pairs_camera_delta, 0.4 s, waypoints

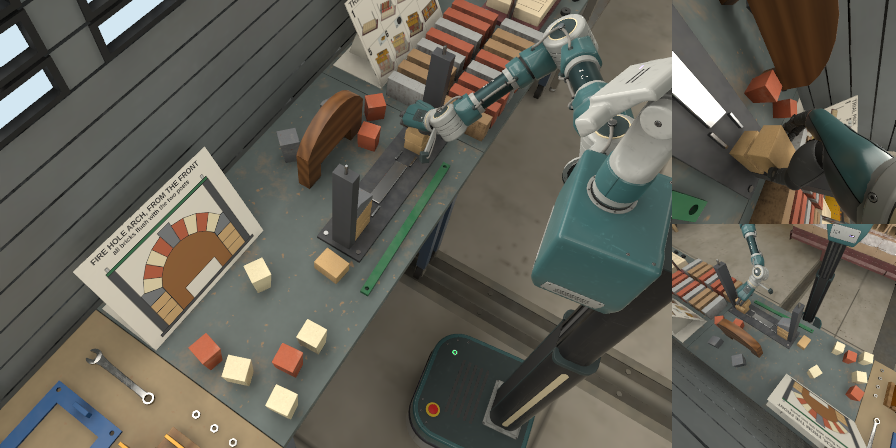R 240 -276 1625, 28 6 96, -84 -46 27, 50, tips 16 14 125, 23 79 126, 6 79 125, -10 42 56, -22 41 51. Base. Camera 1369, 1 -51 -86

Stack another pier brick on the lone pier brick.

position x=+2 y=-2 z=+11 rotation rx=+0.5 ry=+0.7 rz=+0.6 grip=-15 thumb thumb_x=+1 thumb_y=+39 thumb_z=-12 index index_x=-2 index_y=-22 index_z=-4 middle middle_x=-1 middle_y=-20 middle_z=-6 ring ring_x=-1 ring_y=+1 ring_z=+0 little little_x=+0 little_y=+1 little_z=+0 | base forward=+0 left=+0 turn_left=+0.0
